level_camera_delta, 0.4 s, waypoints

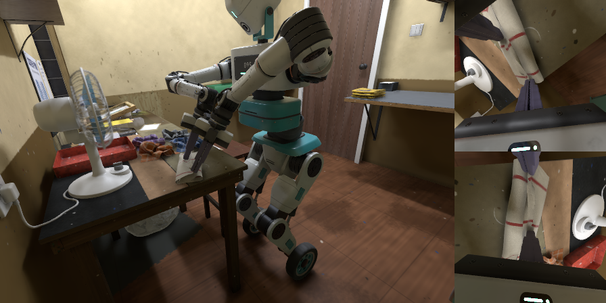R -189 344 815, -43 90 -8, -88 -44 -17, 0. L -132 334 677, -51 85 -10, 86 50 -14, 2. Base. Camera 1134, -2 38 93, 100 6 0

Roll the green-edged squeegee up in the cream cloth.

R510502502500500500500 L500500500500500500501 B500500500
